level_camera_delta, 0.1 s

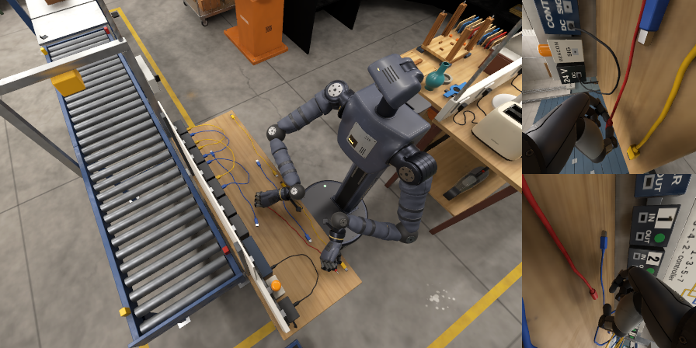R -29 1188 541, -50 64 59, -76 0 -64, 12, tips 17 28 106, 18 66 108, 6 43 74, -10 40 66, -21 39 60. L 297 1194 194, 40 64 -65, 85 0 53, 2, tips 17 -34 106, 19 -58 108, 7 -45 65, -10 -43 57, -22 -41 52. Base. Camera 1227, -2 87 49, 100 2 0

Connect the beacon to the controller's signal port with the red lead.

R497519499499494499499t500500500i499500500m500500500r500500500l500500500 L500500500500500500498t500496499i500504498m500500500r500500500l501501500 B500500500
